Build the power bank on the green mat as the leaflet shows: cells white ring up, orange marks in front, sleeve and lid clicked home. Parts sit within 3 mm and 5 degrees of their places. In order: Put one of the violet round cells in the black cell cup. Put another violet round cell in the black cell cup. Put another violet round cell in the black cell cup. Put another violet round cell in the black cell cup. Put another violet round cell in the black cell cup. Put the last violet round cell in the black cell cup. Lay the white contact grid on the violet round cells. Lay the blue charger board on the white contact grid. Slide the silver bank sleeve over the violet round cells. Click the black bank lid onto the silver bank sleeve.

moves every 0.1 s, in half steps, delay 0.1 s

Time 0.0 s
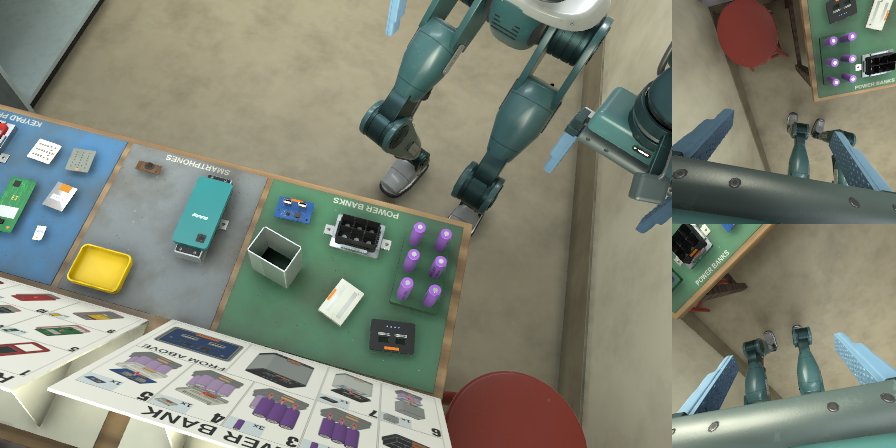C564 R513644409500600500424500565110e474607470 L581635327500600500424500565110e650593352

hold
B501499501
B504496503
B507492507
B511487511
B514483514
B518479517
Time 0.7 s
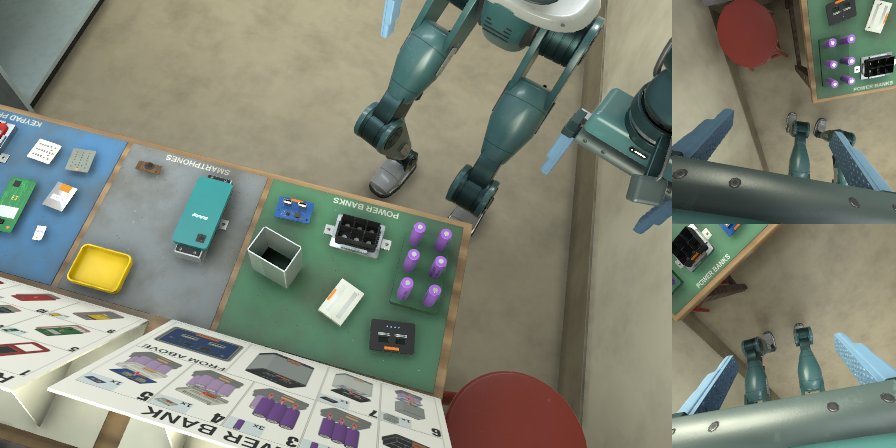C564 R511644407500600500423500564110e470607468 L580635327500600500423500563110e648593353

B521476521
B524473524
B527471526
B529468527
B531466529
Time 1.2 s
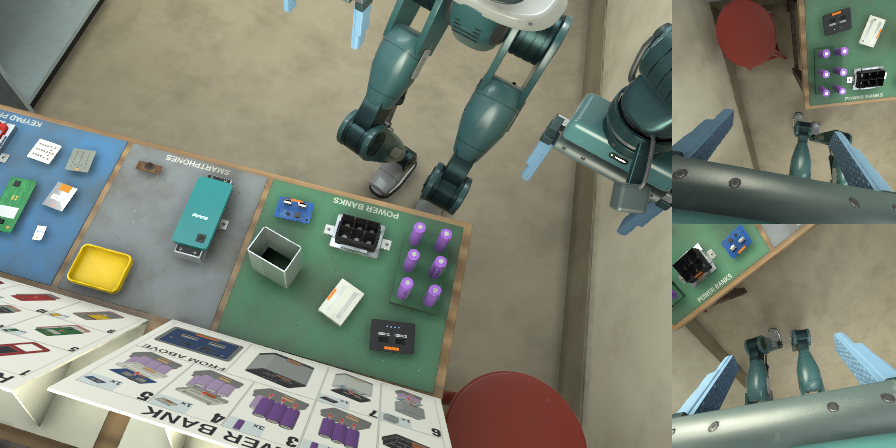C564 R497644399500600500418500557110e449607454 L573635325500600500417500556110e637593358

B532464531
B533463532
B534463533
B534463532
B534462533
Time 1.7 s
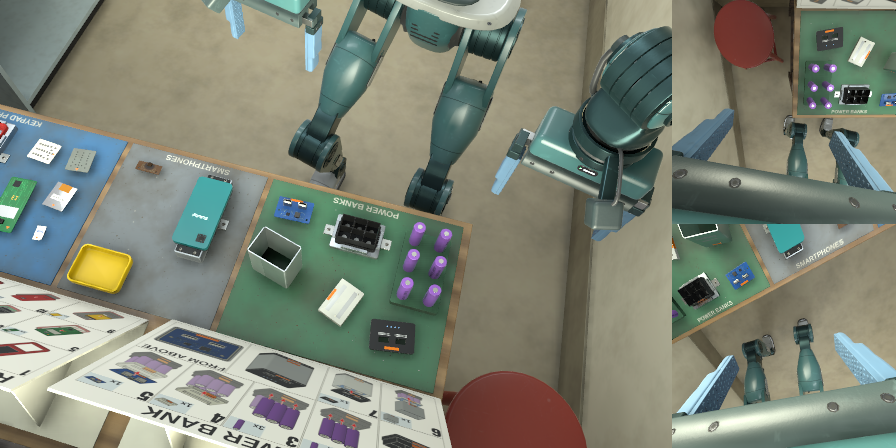C564 R480644386500600500411500547110e425607434 L564635321500600500411500546110e624593361

B533463532
B532464531
B531466530
B529468528
B527470526
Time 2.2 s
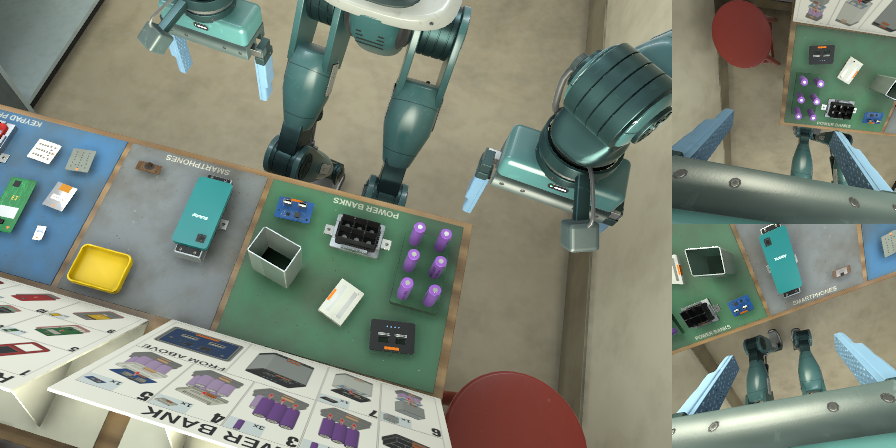C564 R466644372500600500407500537110e409607418 L556635317500600500407500537110e613593364

B524473523
B521476521
B518479518
B515483515
B512487511
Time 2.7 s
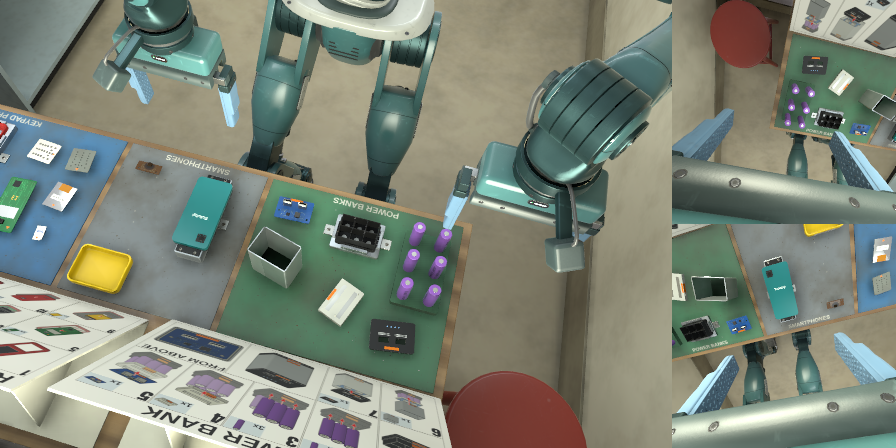C564 R455644360500600500404500528110e394607399 L550635313500600500404500528110e602593364

B508491507
B504495504
hold
hold
hold
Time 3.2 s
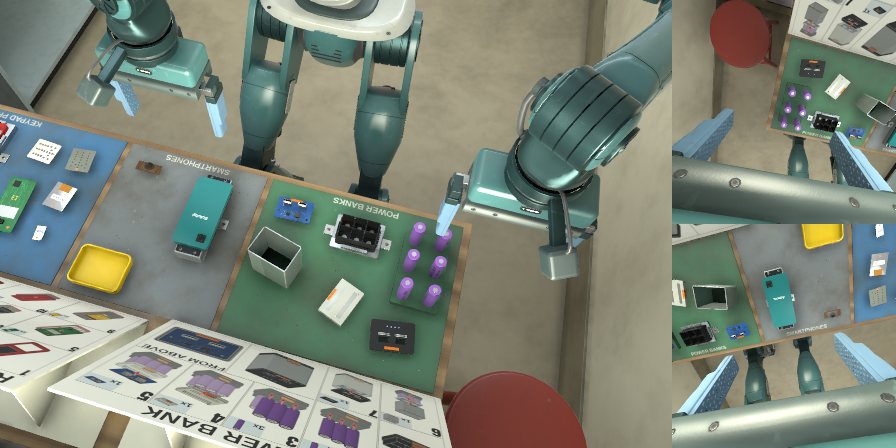C564 R453644357500600500404500527110e391607396 L549635312500600500403500526110e601593364

hold
hold
L497516512500500500460
L493536526500500500460
L490558541500500500460
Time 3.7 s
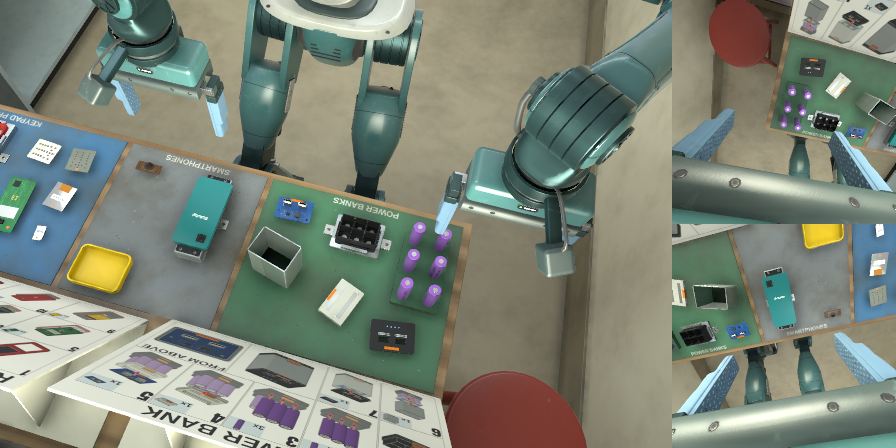C564 R453644357500600500404500527110e391607396 L549639315500600500403500526100e602595365

L486574553500500500460
L483584559500500500460
L483588563500500500460
L483588563500500500460e516522509
L483588561500500500467
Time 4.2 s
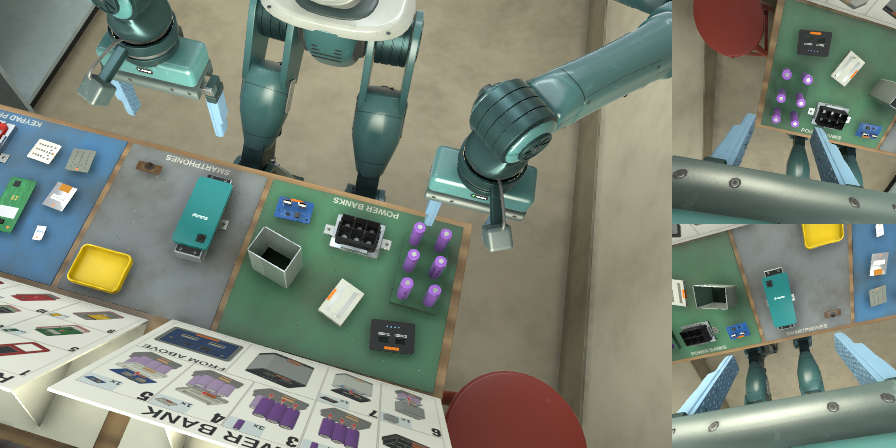C564 R453644357500600500404500527110e391607396 L545659329501600500404501526059e607601368

L483584559
L487576555
L490558541
L493538526
L497518514
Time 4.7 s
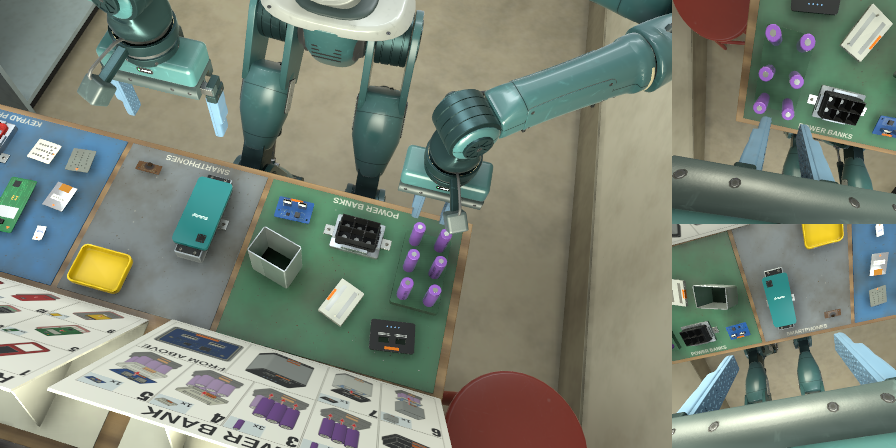C564 R453644357500600500404500527110e391607396 L541678343501600500404501526031e609608368

hold
hold
L500500500
L500504500
L498520502
L496538504500500502500
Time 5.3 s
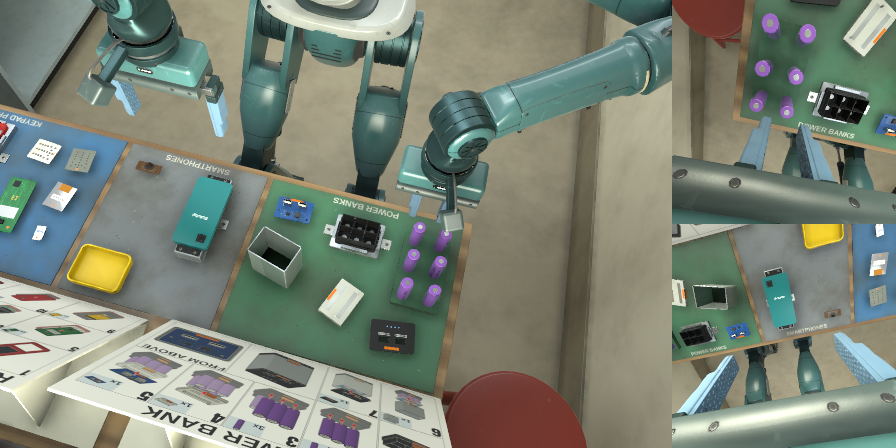C564 R453644357500600500404500527110e391607396 L541680344500600500404500526031e609608368

L498548502
L500548502e490508490
L500538500e492506492
L498524498500500500500
L500512500
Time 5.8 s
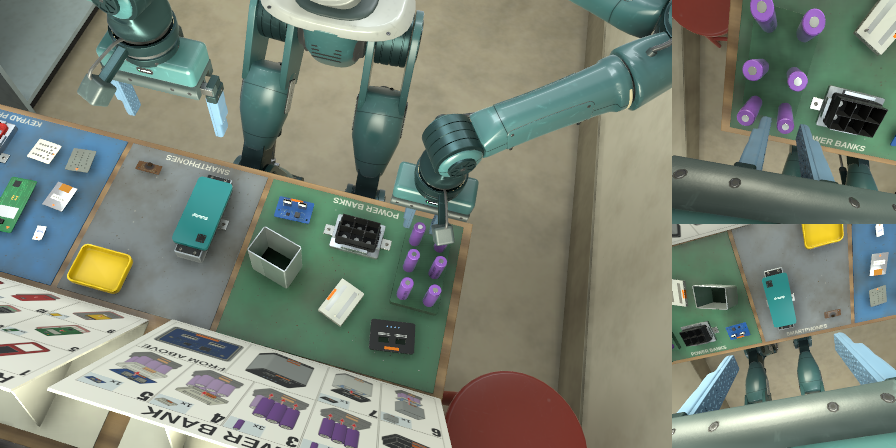C564 R453645357500600500404500527110e391608396 L540691344499600500404499526031e607611366

hold
hold
L500500500500500500479
hold
hold
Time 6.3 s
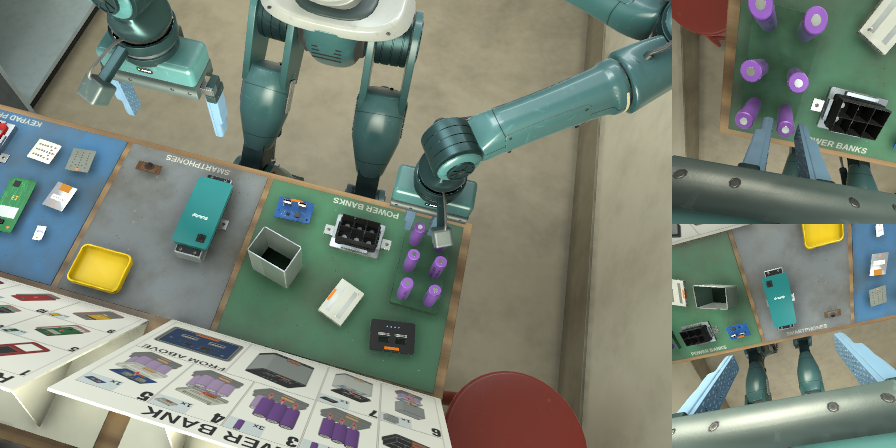C564 R453644357500600500404500527110e391608396 L540692344499600500403499526022e607612366

hold
L500496500
L500482500
L498464500
L488450501
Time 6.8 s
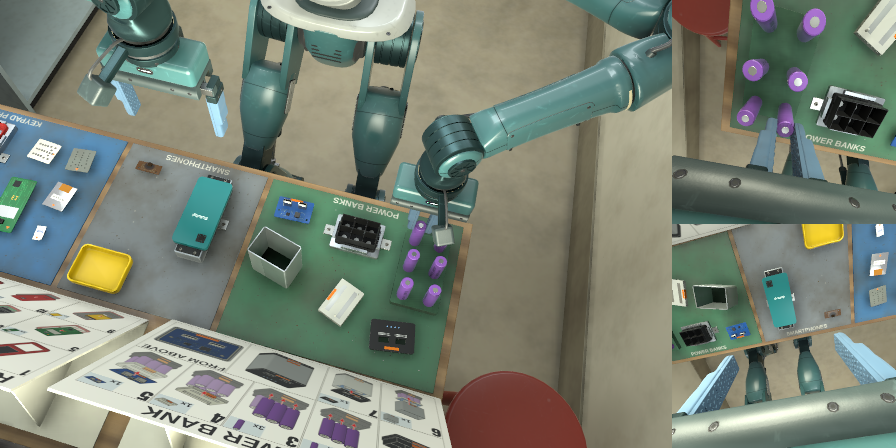C564 R453644357500600500404500527110e391608396 L540688344499600500403499526017e608611366

L474446499
L452462498
L436482499
L432496499
L438500499500502502500e444488465
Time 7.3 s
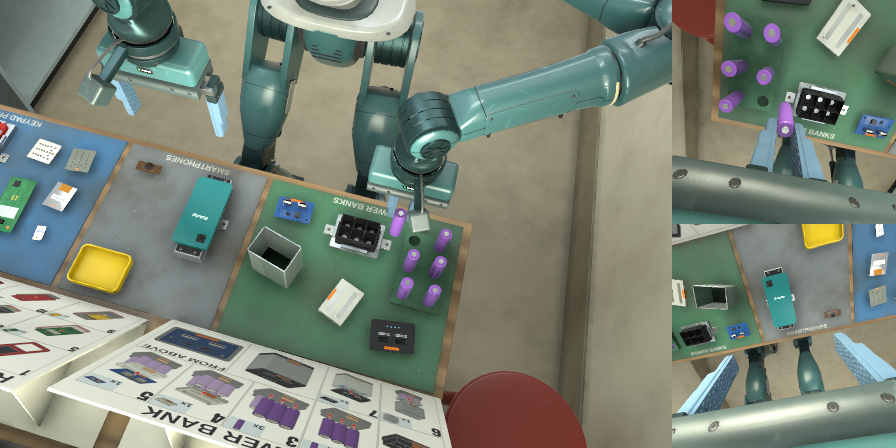C564 R453644357500600500404500527110e391608396 L528680344500600500404500526017e598607359

L456508498
L474514497
L490512498
hold
L500500500
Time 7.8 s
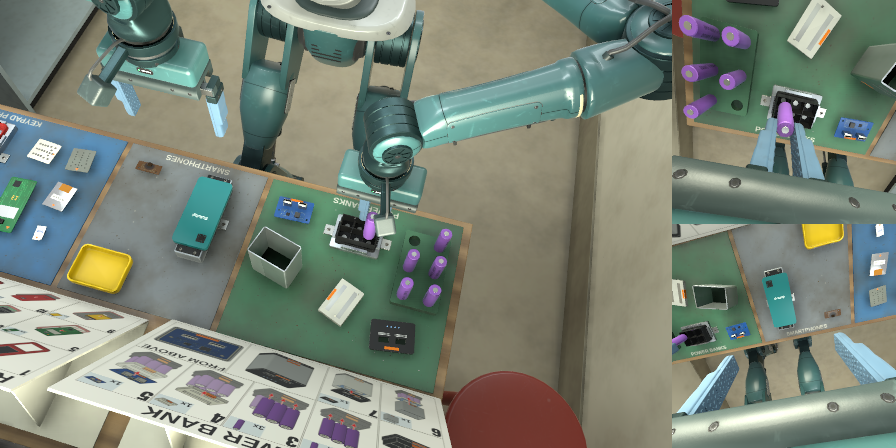C564 R453644357500600500404500527110e391607396 L521682343499600500404499527017e592606355

hold
hold
L502504498
L504506496
L504510496
L502510498
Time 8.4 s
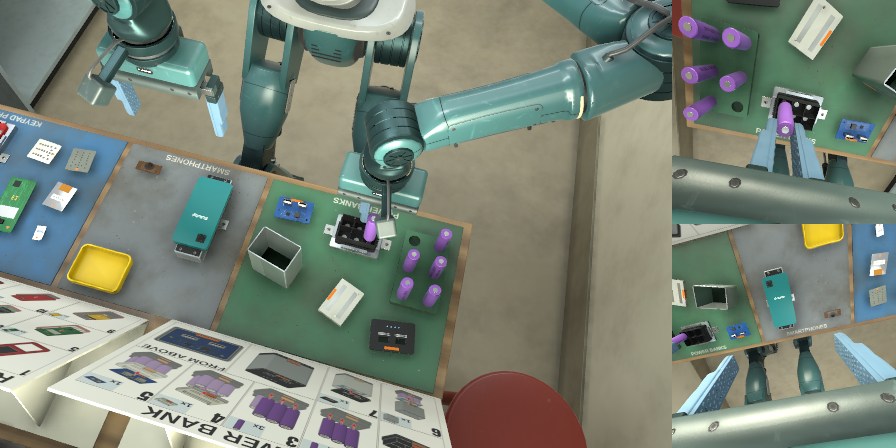C564 R453644357500600500404500527110e391607396 L522683343499600500404499527017e592607355

L500510500
L500510500
L500512500
L500512500
L500512500
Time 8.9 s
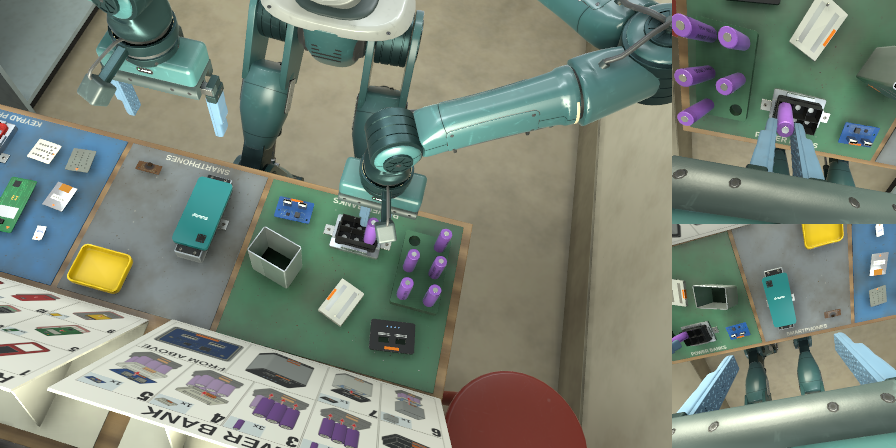C564 R453644357500600500404500527110e391607396 L522686343499600500404499527017e592608355

L500510500
L500510500
L500510500
hold
L500502500
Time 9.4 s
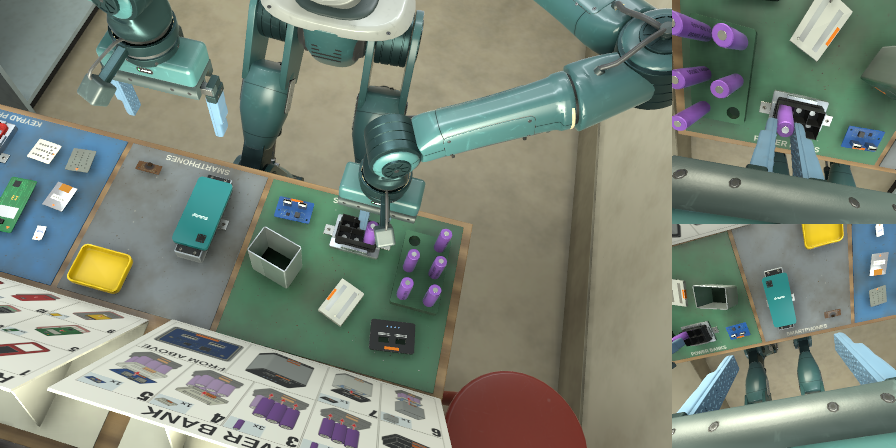C564 R453644357500600500404500527110e391607396 L522689343499600500404499527017e591609354

hold
hold
L500502500500500500510
L500502500500500500507
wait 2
L500492500
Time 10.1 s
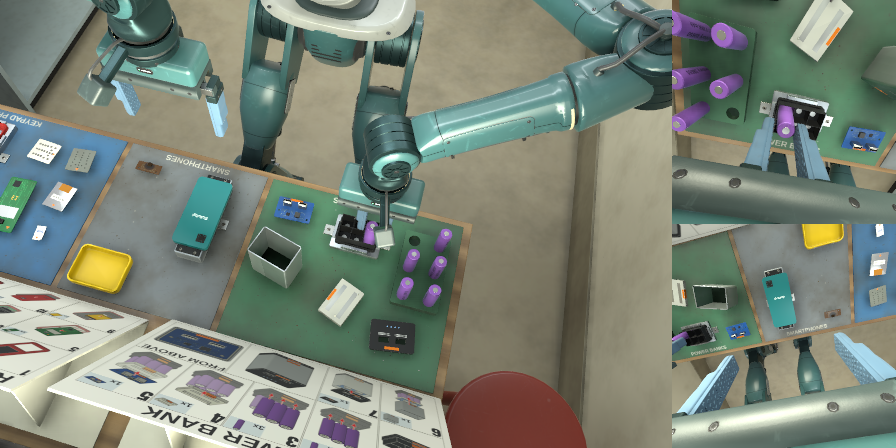C564 R453644357500600500404500527110e391607396 L522689343499600500404499527024e591610354

L500476500
L502468498
L508472494500498500500
L518482489500492500500
L527492481500482500500
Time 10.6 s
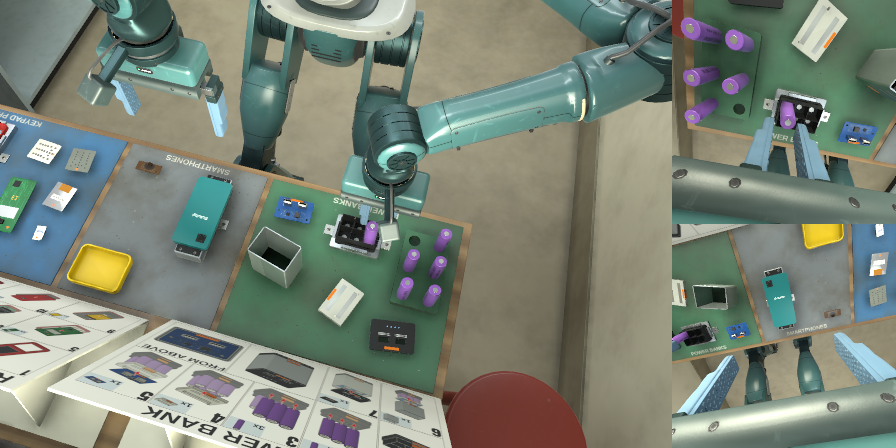C564 R453644357500600500404500527110e391607396 L523683342499600500403499526024e593608355

L533498476500474500503
L533500478500468498500
L533500480500466498504
L533500478500466500500e517494513
L533502476500472500500e519498513
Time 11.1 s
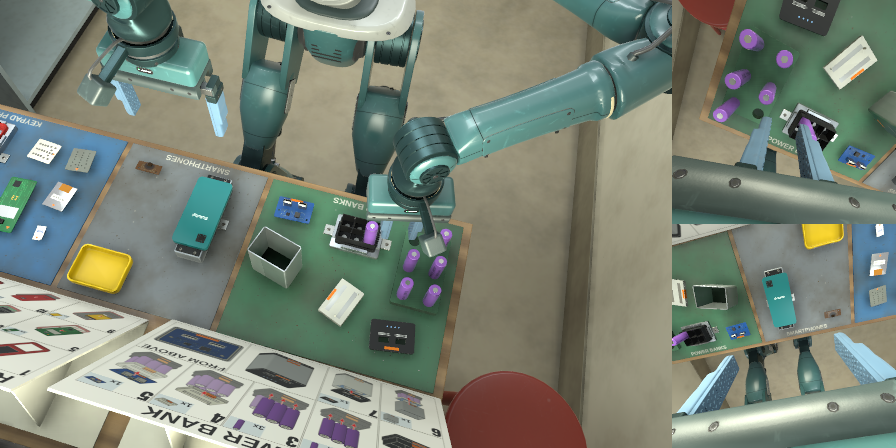C564 R453644357500600500404500527110e391607396 L531683336500600500400500500030e599608359

L529500479500482500500e517504511
L521500487500492500500e512502509
hold
L502500500
L500500500
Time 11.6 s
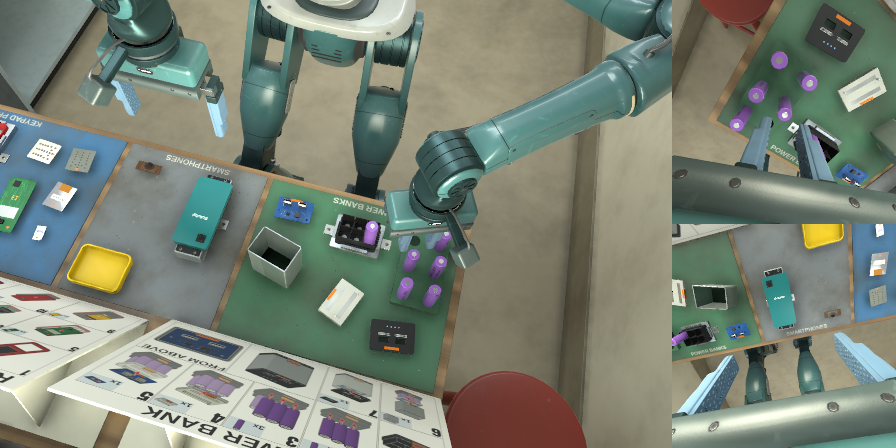C564 R453644357500600500404500527110e391608396 L536683333499600500401499488030e602608362

hold
L500508500
L500522500
L500532500
L500534500
L500528500500498500500
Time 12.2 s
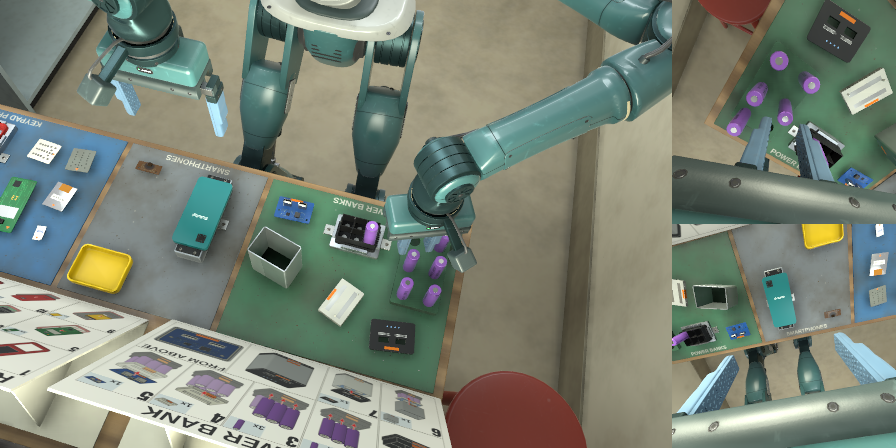C564 R453644357500600500404500527110e391607396 L536687333500600500401500488030e602609361

L500522500
L500512498500500500500
hold
L500502500
L500502502500500500480
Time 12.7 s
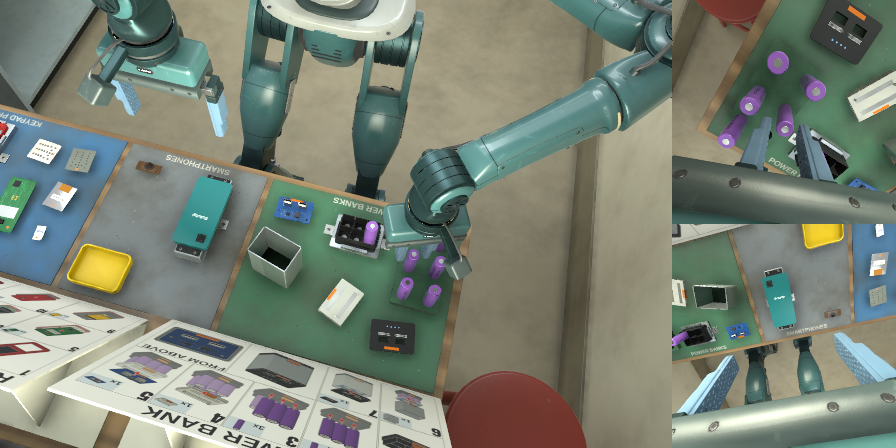C564 R453644357500600500404500527110e391607396 L536691332500600500401500488030e601611360

hold
hold
hold
L500496500
L502478500
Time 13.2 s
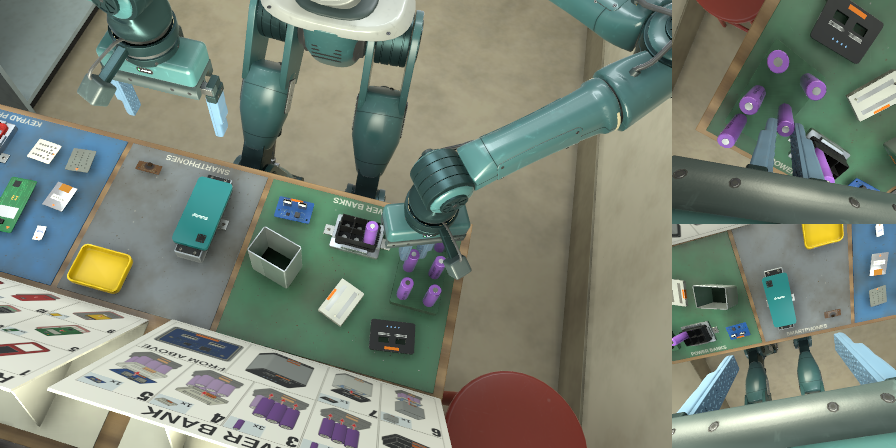C564 R453644357500600500404500527110e391607396 L536692333500600500401500488017e601611360

L500454498
L500428498
L498414502
L486420509500498500500e500464506
L471438517500494500500
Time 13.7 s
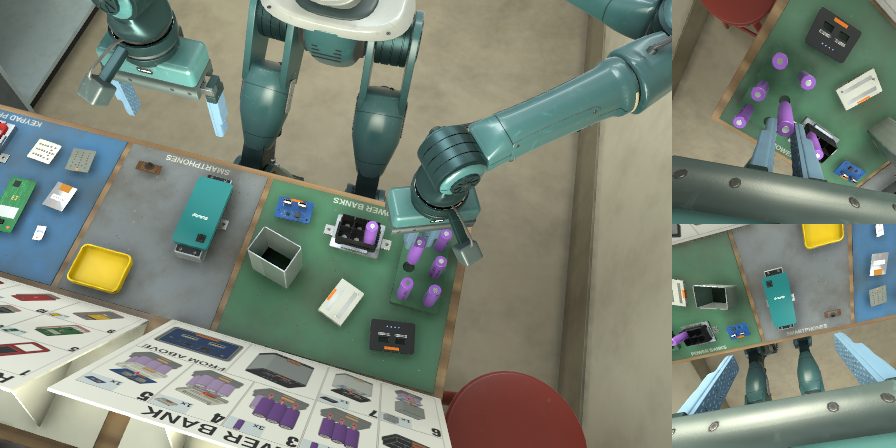C564 R453644357500600500404500527110e391607396 L536676333500600500401500488017e603605363

L455466526502482500500
L445488533502470500500
L442500535500462500500
L444502535500462500500
L444504535500468500500
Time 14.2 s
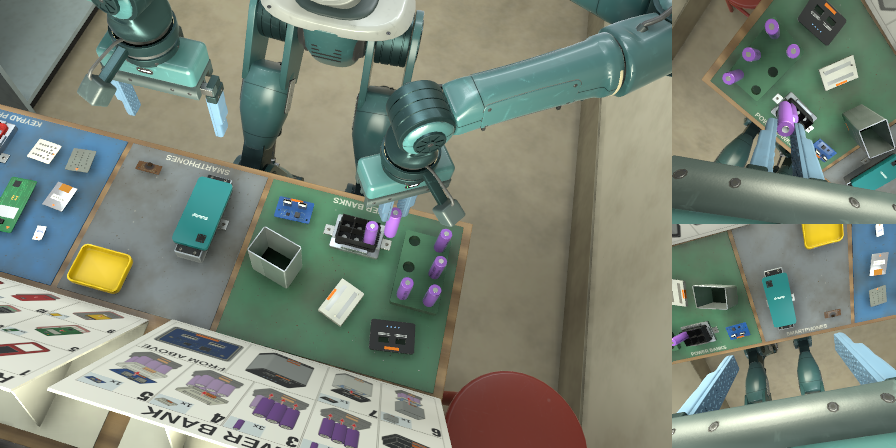C564 R453644357500600500404500527110e391607396 L524670340500600500406500465017e593601357

L447512530500474502500e455492478
L467534516500484502500e467504483
L488554503e479520487
L500556494
L504542494
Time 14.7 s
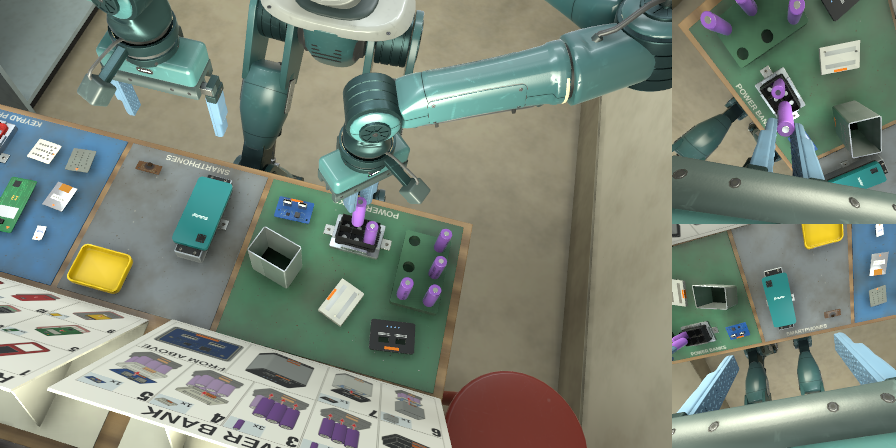C564 R453644357500600500404500527110e391607396 L515676345500600501413500450017e586602353

L502522496
hold
L500500500
hold
L502500500
L502504498
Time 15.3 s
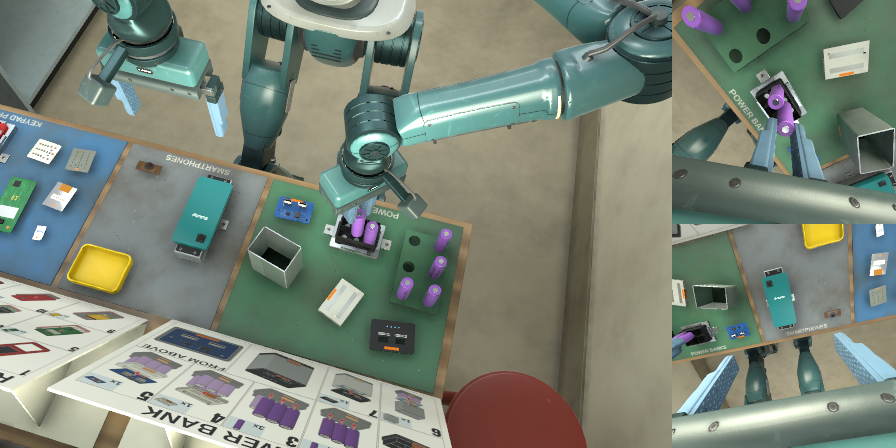C564 R453644357500600500404500527110e391607396 L515682344500600500413500450017e586605352

L502508498
L500510498
L500512498
L500512500
L500510500
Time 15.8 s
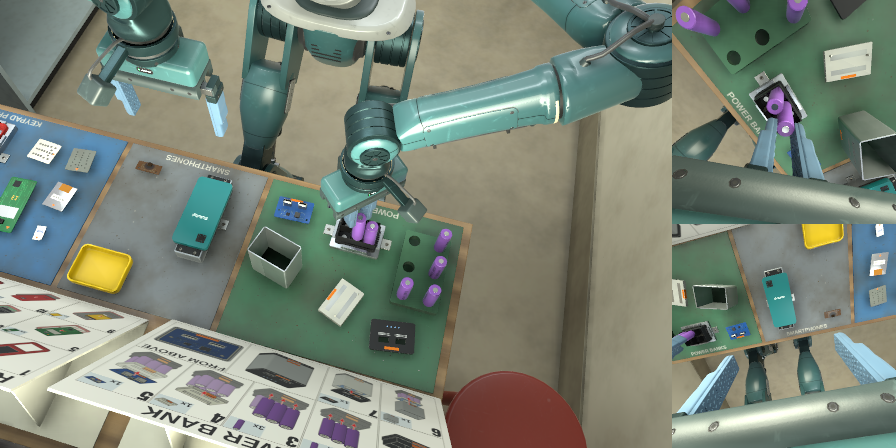C564 R453644357500600500404500527110e391607396 L516685344500600501413500450017e586606352

L500510500
L500510500
L500510500
L500512500
L500512500
